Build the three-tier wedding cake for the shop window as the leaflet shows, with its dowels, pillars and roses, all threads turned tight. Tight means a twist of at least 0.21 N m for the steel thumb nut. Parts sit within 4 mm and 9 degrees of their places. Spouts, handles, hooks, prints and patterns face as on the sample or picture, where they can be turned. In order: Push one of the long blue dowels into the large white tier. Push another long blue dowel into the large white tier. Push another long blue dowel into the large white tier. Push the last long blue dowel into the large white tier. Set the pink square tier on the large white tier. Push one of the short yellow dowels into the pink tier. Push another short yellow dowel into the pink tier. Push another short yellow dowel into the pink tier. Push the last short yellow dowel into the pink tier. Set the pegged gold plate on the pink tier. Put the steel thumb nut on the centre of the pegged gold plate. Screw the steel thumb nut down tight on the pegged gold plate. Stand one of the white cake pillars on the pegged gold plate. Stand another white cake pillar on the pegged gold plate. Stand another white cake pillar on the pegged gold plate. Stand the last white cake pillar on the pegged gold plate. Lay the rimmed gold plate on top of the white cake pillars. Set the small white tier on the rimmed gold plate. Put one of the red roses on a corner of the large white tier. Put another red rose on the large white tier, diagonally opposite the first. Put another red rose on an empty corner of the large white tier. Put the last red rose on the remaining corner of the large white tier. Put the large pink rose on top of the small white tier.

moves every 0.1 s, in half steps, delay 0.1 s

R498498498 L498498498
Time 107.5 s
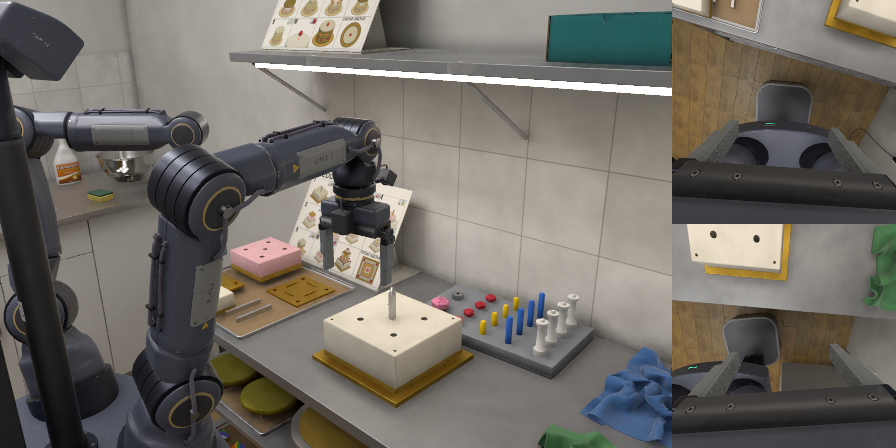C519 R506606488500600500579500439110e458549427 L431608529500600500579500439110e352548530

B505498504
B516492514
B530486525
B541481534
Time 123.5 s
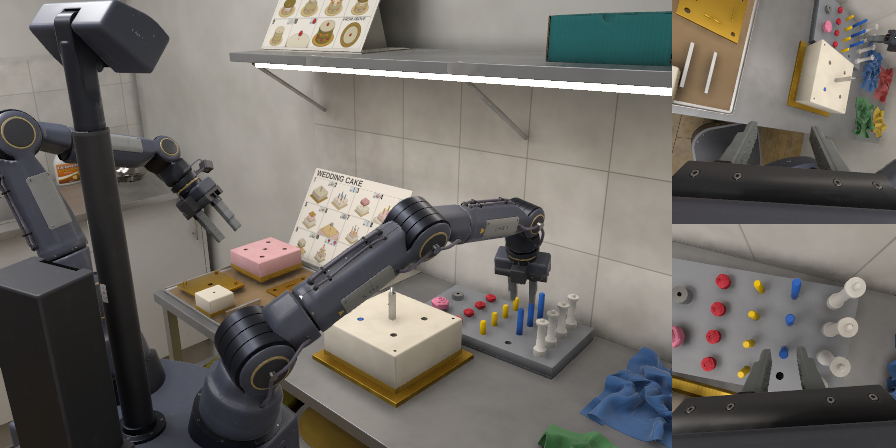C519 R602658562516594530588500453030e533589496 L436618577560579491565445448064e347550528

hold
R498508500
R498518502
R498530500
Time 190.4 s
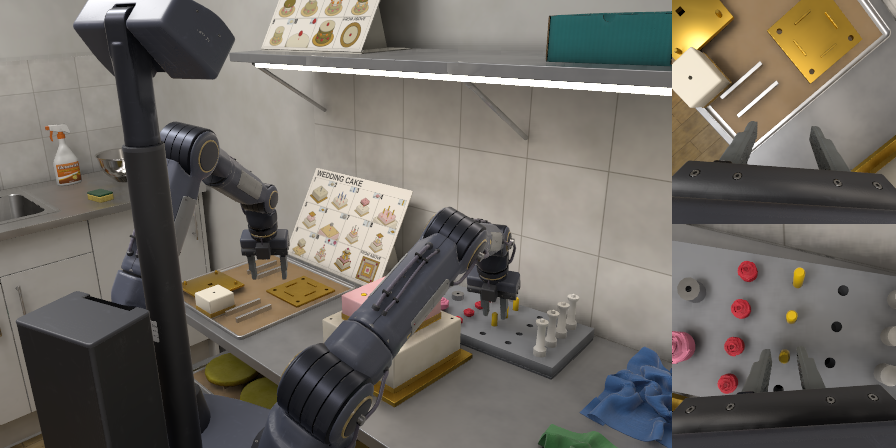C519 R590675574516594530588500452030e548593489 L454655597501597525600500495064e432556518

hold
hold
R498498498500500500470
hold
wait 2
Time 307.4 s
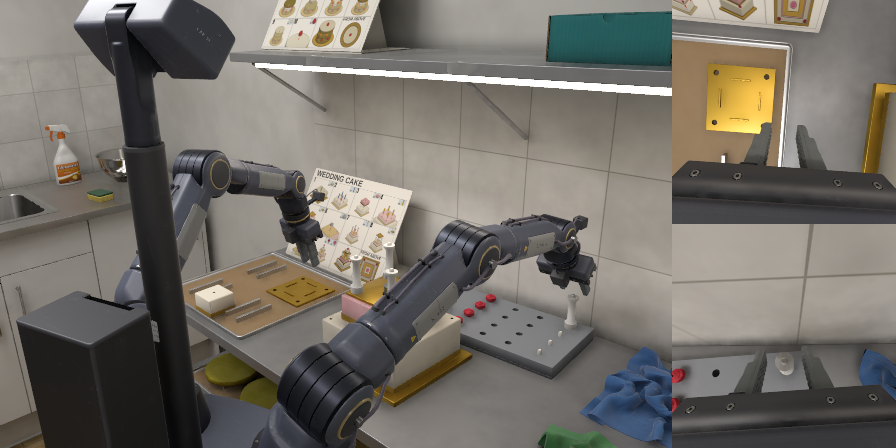C519 R634658569544577547573500431042e553598487 L479654617519597517567500426030e432573542

R496518498
R496506498
R498500498
hold
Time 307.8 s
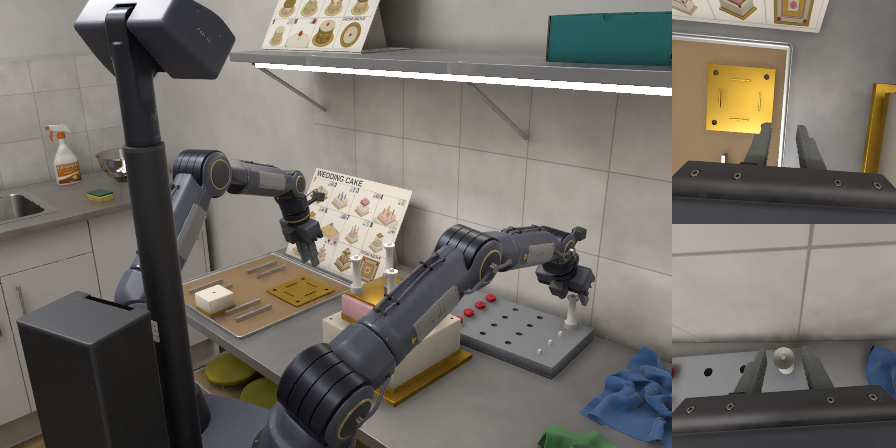C519 R634661569544577547573500431042e553599488 L479654617519597517567500426030e432573542

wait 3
R496498498
hold
R496496498
hold
hold
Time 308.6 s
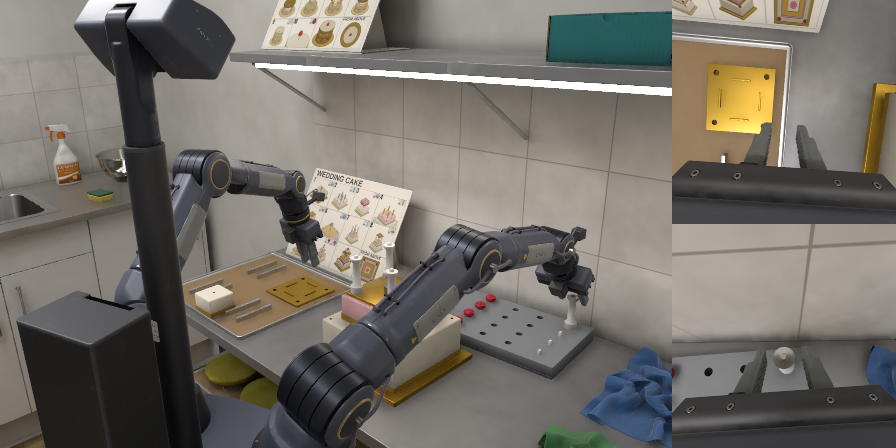C519 R634661569544577547573500431042e553599488 L479654617519597517567500426030e432573542

hold
R498498498500500498460
R498498498500500498460
R498498498500500500460
R498498498500500500467
hold
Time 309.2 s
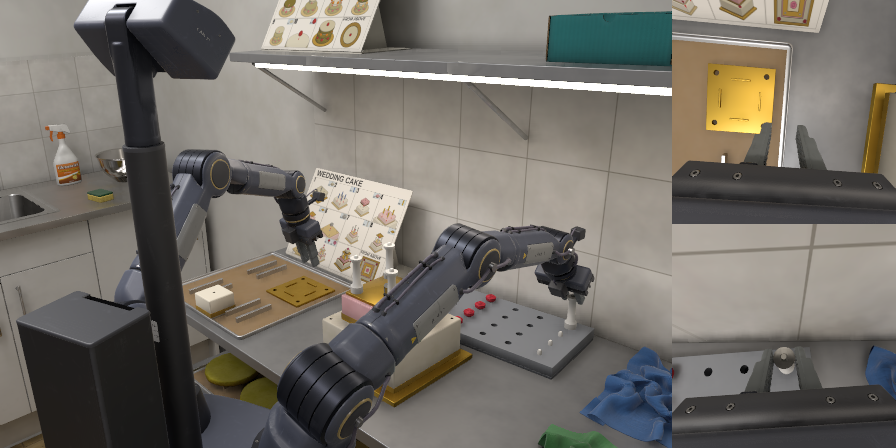C519 R634661569544577547573500431024e553599488 L479654617519597517567500426030e432573542

hold
R498488498
R498470498
R486446495
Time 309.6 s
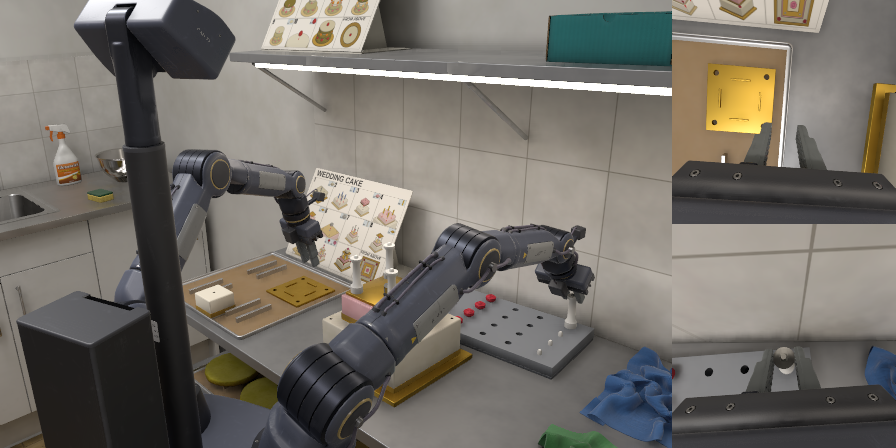C519 R634658569544577546573500431024e553598487 L479655618519597517567500426030e432573542

R463426491
R437422487
R416430483
R406440479
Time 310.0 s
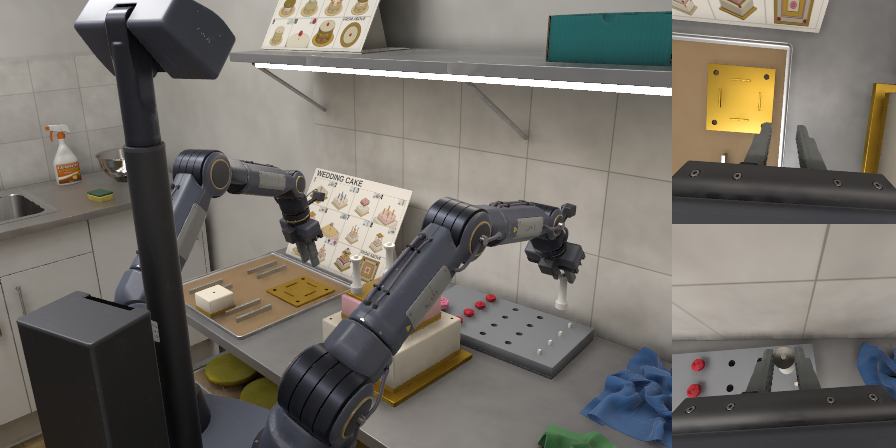C519 R622644566545576547573500431024e544580483 L479654617519597517567500426030e432573542

R400444480
R398450480
R398456480
R398460478
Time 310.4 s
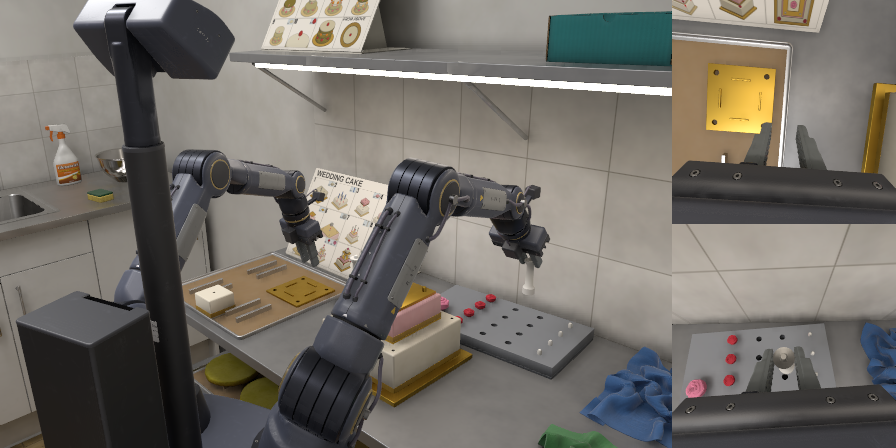C519 R598632562545576547573500431024e529563475 L479654617519597517567500426030e432573542

R396460478
R394462478
R394464478
R394468480
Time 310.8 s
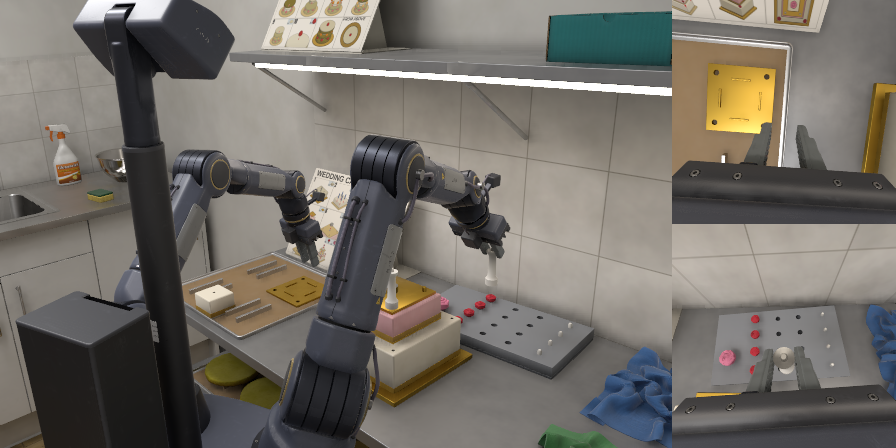C519 R578625557544576547573500431024e515553466 L479654617519597517567500426030e432573542

R390470479
R392474478
R392478478e445482464
R406488481
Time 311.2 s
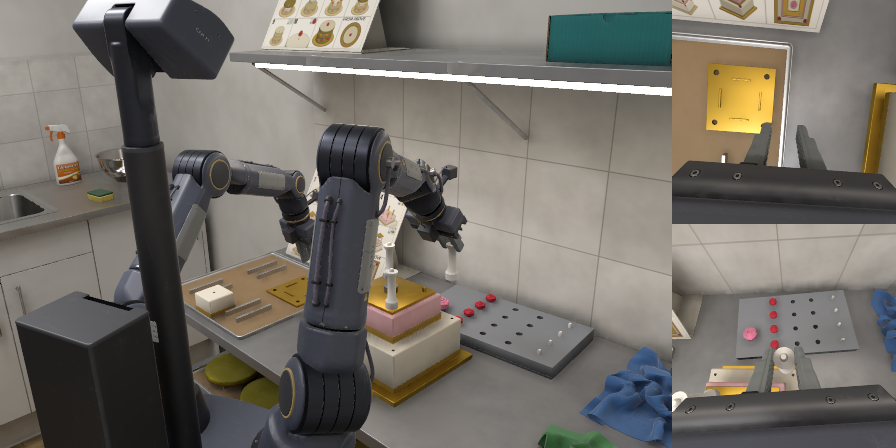C519 R552619553544576547573500431024e503548456 L479655617519597517567500426030e432573542

R433500485
R461506491
R484504495
hold
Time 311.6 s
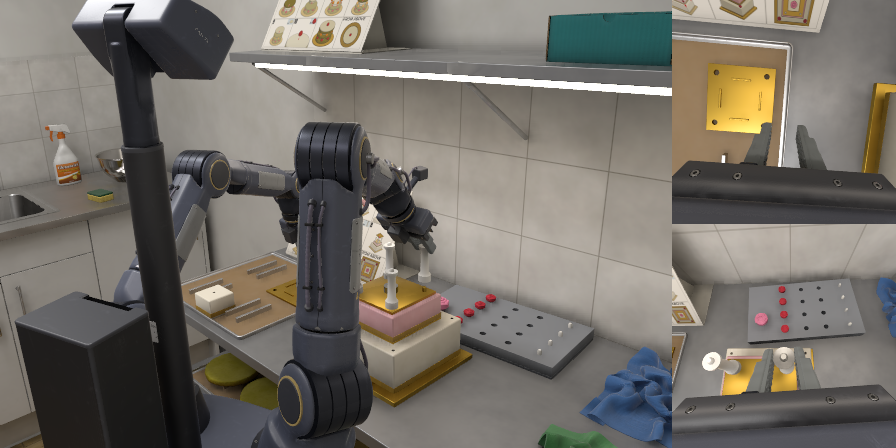C519 R545620551545577546573500431024e498546454 L479655618519597517567500426030e432573542

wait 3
R500498498
hold
hold
R502510498502500500500
R504522498
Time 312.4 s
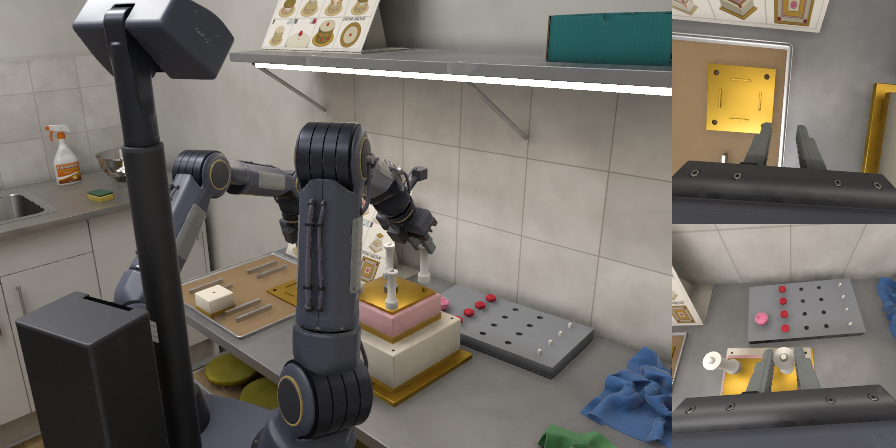C519 R545622551544576547573500431024e498547454 L479654617519597517567500426030e432573542

R504526498
R502524498
R500520496
R500518496
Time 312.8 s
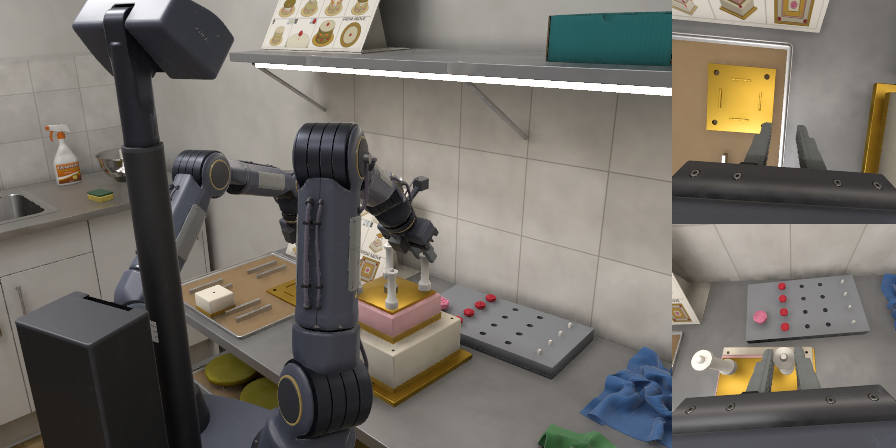C519 R546626551544576547573500431024e498547456 L479654617519597517567500426030e432573542

R500514496
hold
R500510498498500502500
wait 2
R500510496498500502517 L500498498500500500540
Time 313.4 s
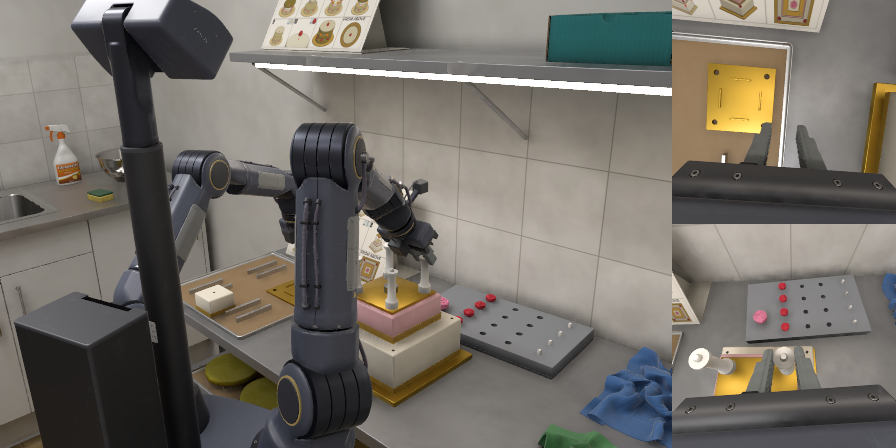C519 R546627551545576548573501432024e497547457 L479655617519597517567500426030e432573542

L500498498500500500540
L500498498500500500540
L500498498500500500540
L500498498500500500540
L500496498500500500540
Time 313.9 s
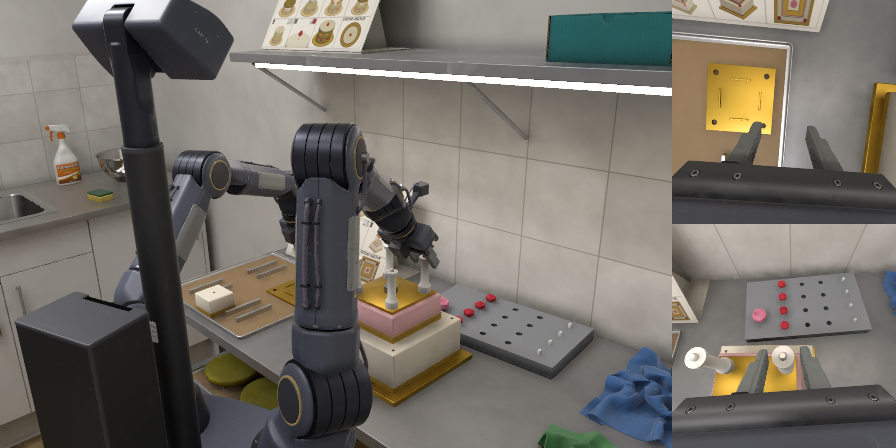C519 R546628551544576547573500431041e497547457 L479655618519597517567500426070e432573542

L498496496500500500533
hold
L500500498
R500498498
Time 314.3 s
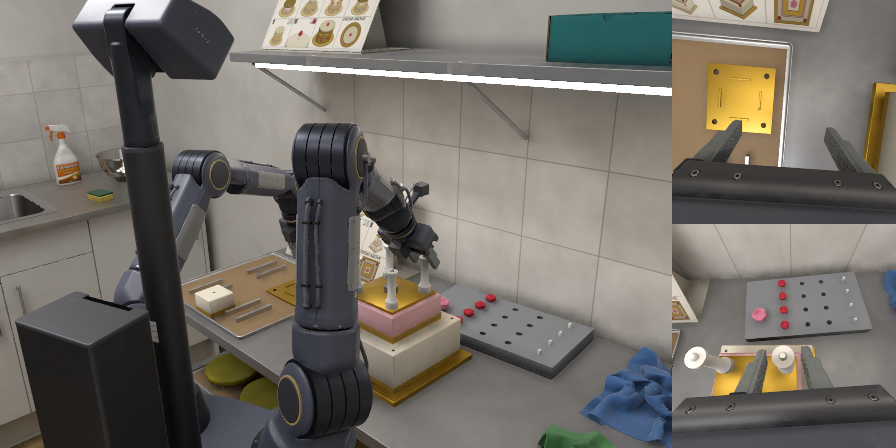C519 R546628551544576547573501431041e497547457 L479654617519597517567500426102e432573542

R500494498 L498500500
R500480498 L493510513
R500464498 L488524529
R504454500 L482542552
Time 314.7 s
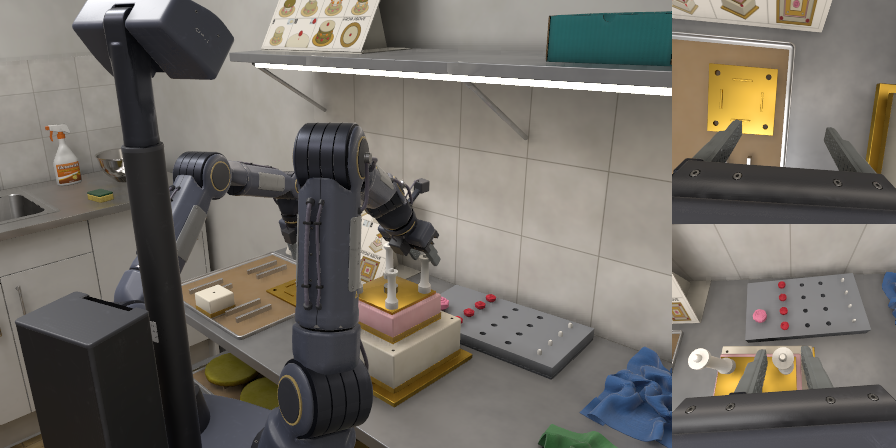C519 R546623551544576547573501431041e498547455 L477658622519597517567500426102e432576545

R516456501500496500500 L475556568
R548470502502490498500 L472568576
R580486502504482496500 L475566570
R596502502504478496500 L482552550
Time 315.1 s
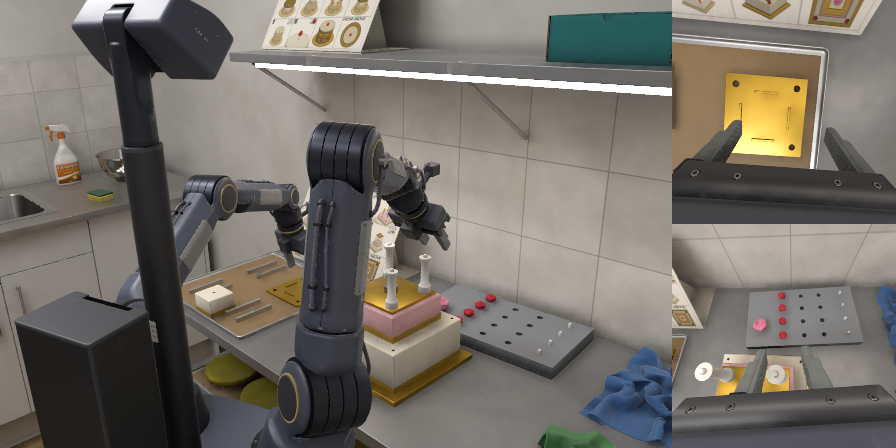C519 R556618552541575551578500437041e506547452 L472671636519597516567500426102e432594556

R600510502506476498500 L488538529
R598516502506474498500 L495520512
R596522500506472496500
R596528500506472496500
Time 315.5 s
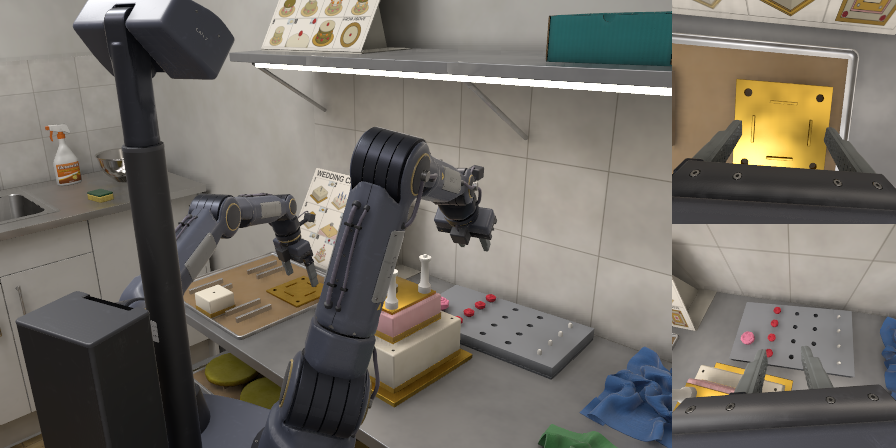C519 R580622553530572562590500456041e523552453 L471676641519597517567500426102e432601560

R594534501506474496500
R590544501506476498500
R586554501506476498500
R560552499506482498500
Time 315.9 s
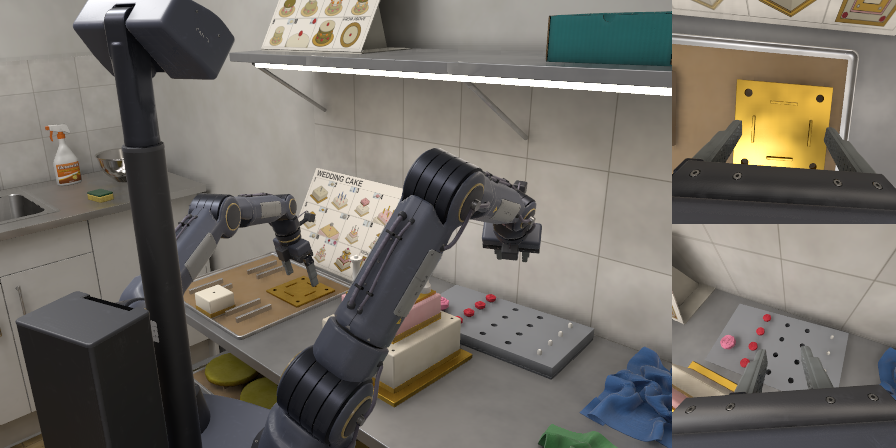C519 R597631555521569569596500471041e542562454 L471676641519597517567500426102e432601559

R532544497504488498500
R510526497
R502508498
hold
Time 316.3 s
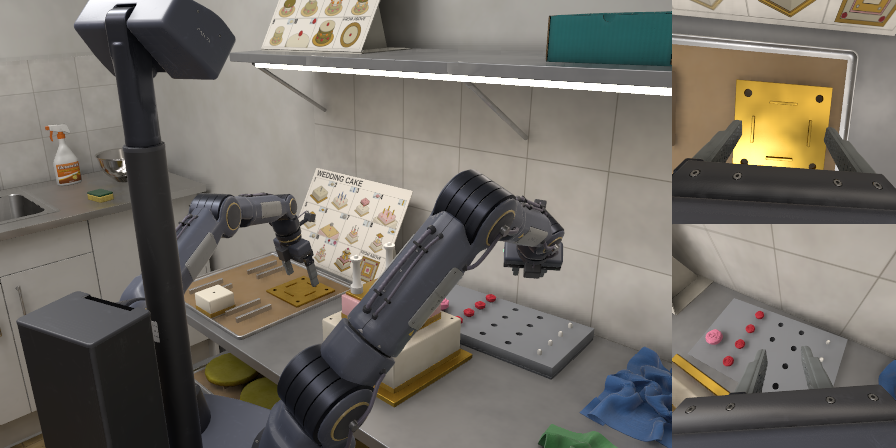C519 R601637554518568571597500476041e548567454 L471676641519597517567500426102e432601559

hold
hold
L496514498
L494528498
L494532498
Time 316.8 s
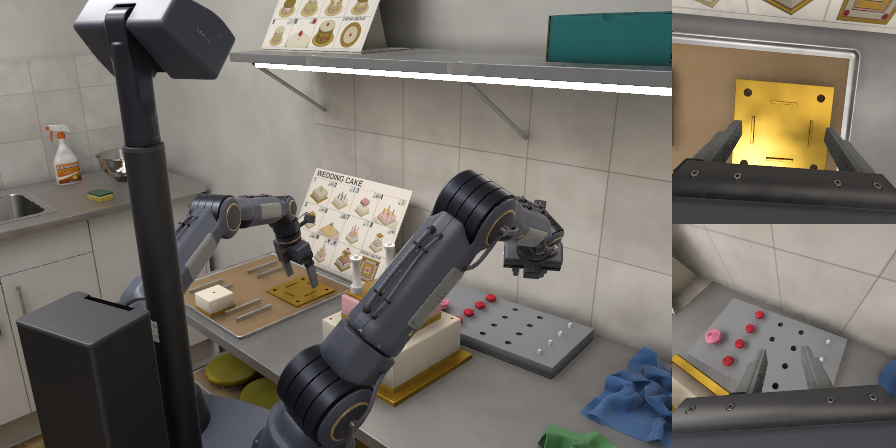C519 R601637554518568571597500476041e548567454 L471680641519597517567500426102e432602560

L498526500
L498514498
hold
hold
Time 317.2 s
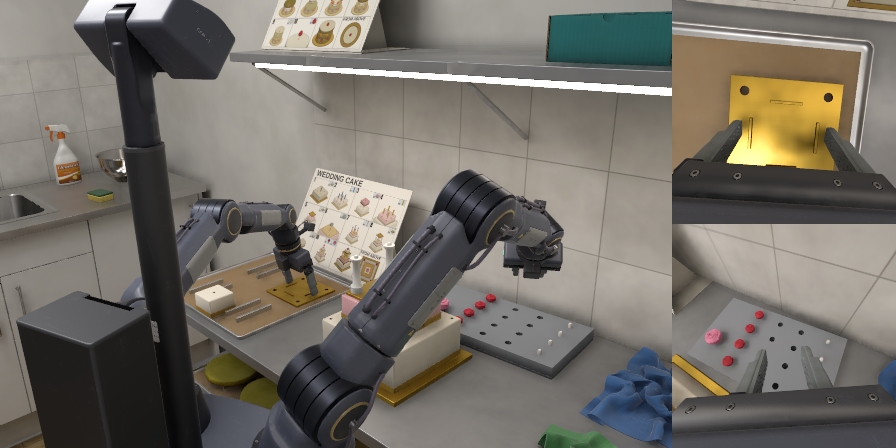C519 R601637554518568571597500476041e548567454 L470683641519597517567500426102e432604561

L500498498
L500498498502498500460
L498498498502498500460
L498498498500500500460
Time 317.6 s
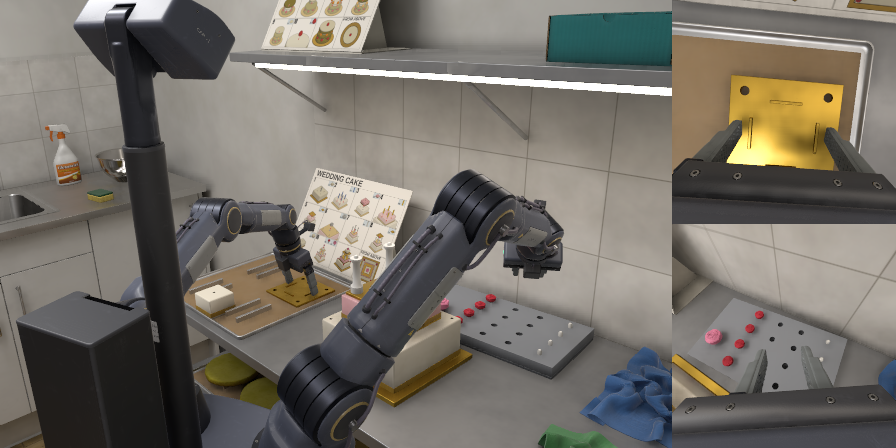C519 R601637554518568571597500476041e548567454 L470683641519597518568500427102e432603560

hold
hold
hold
hold
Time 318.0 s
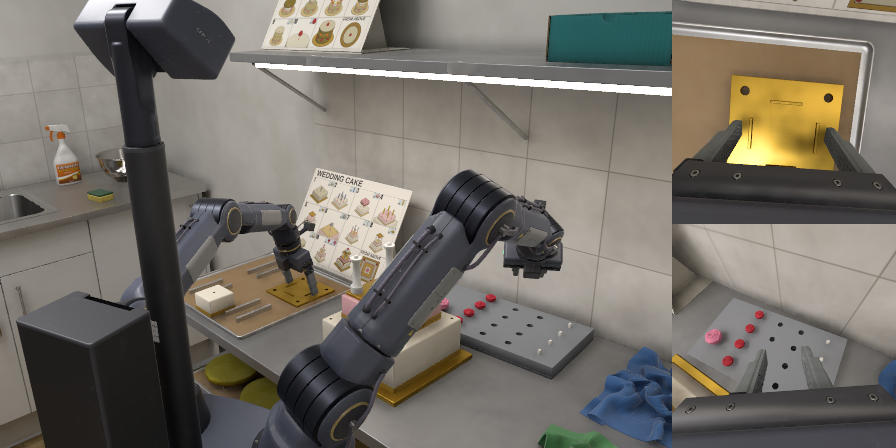C519 R601637554518568571597500476041e548567454 L471683641519597518568500426093e432604560

L498498498500500500460
L498498498500500500490
L498498498500500500490
L498494498500500500490
L498480498
L500462496
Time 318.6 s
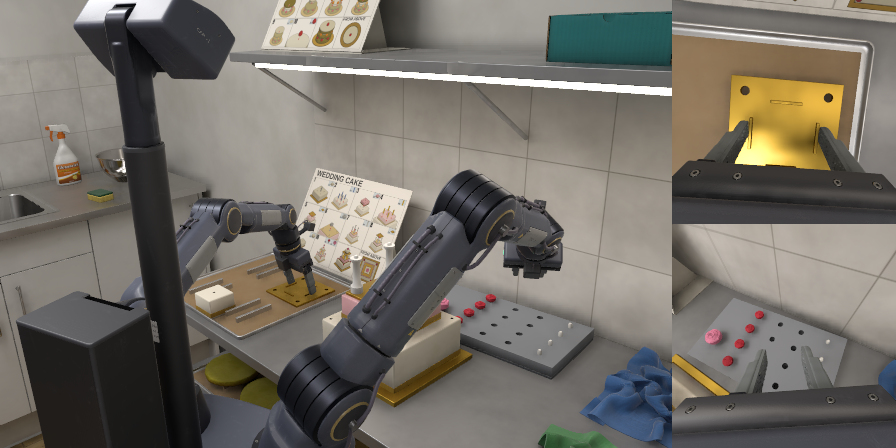C519 R601637554518568571597500476041e548567454 L470683641519597517568500426086e432603560

L505440488
L510426477
L521416462e511440467
L530416447e515432459
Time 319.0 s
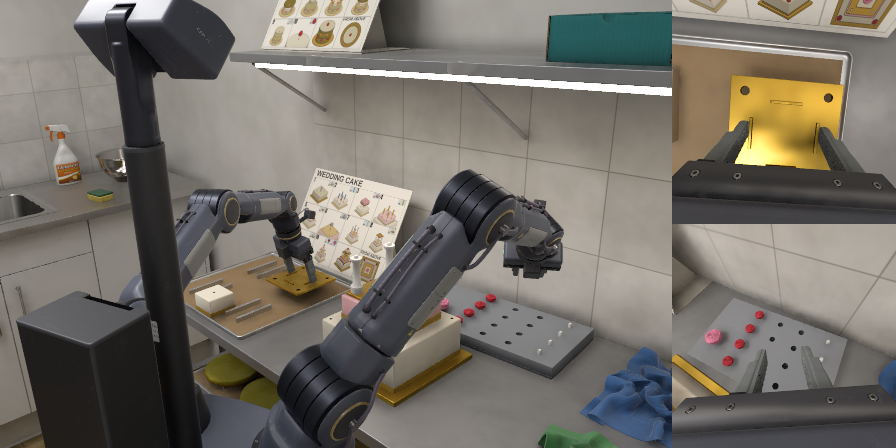C519 R601637554518568571597500476041e548567454 L473667637519597518568500426086e433592555

L537420439e512434455
L539424435e510440453
L539426435e510446451
L539428433e510450451
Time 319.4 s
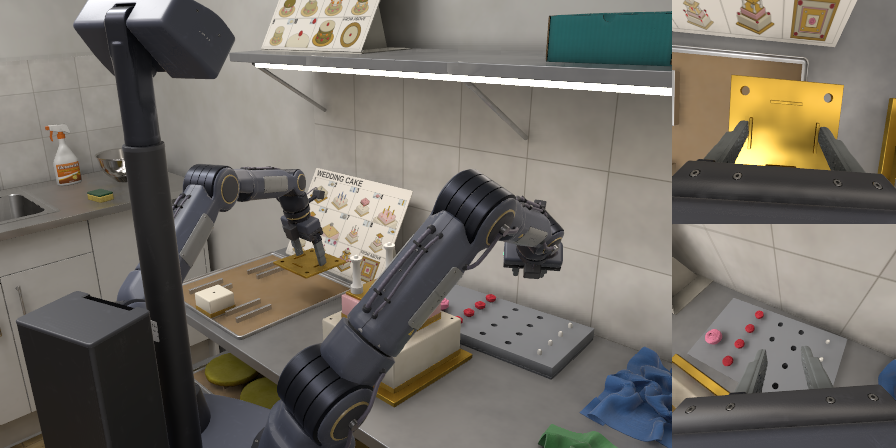C519 R601637554518568571597500476041e548567454 L481652625519597518568500426086e435577544

L541430431
L542432428
L544434426
L544436428
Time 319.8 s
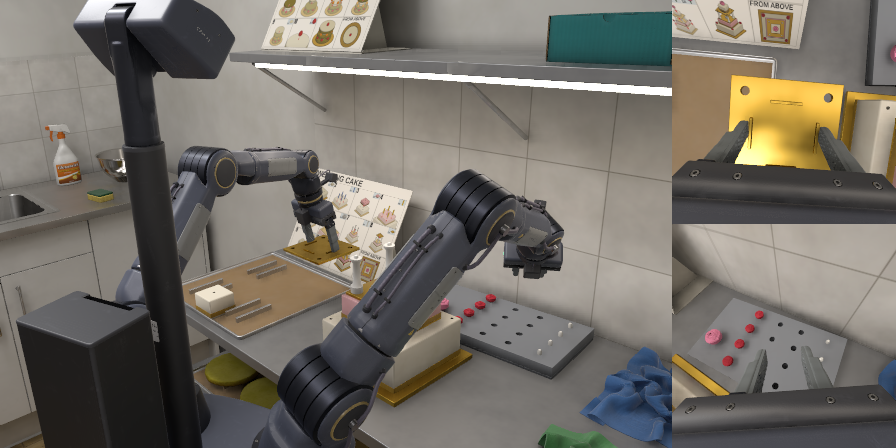C519 R601637554518568571597500476041e548567454 L490638610519597518568500426086e436567533

L544436426
L544440426
L546440424
L546442422
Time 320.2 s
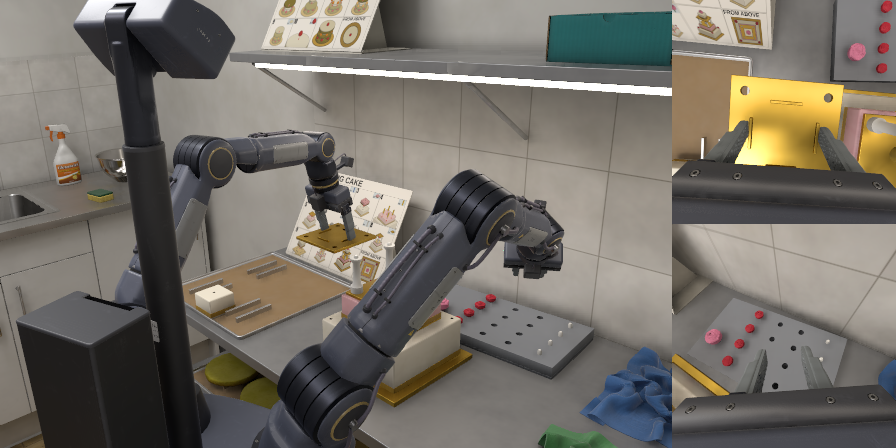C519 R601637554518568571597500476041e548567454 L501624594519597518568500426086e438562524

L548444420
L548450422
L548454420500502498500
L550458418
